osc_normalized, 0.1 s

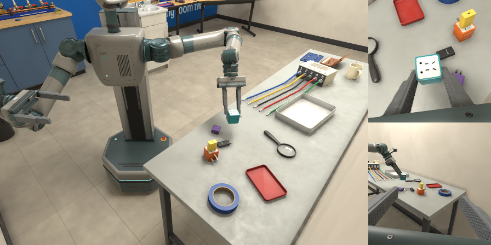R 591 -109 263, 11 99 -7, 99 -11 -5, 128. L 426 601 121, 59 5 -81, 9 -100 0, 50. Camera 1269 362 746, -77 1 -63, 1 100 0

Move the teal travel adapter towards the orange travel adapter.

[0.000, 0.000, 0.000, 0.000, 0.000, 0.000, -1.00, 0.076, -0.112, 0.037, 0.005, -0.004, -0.022, 0.38]
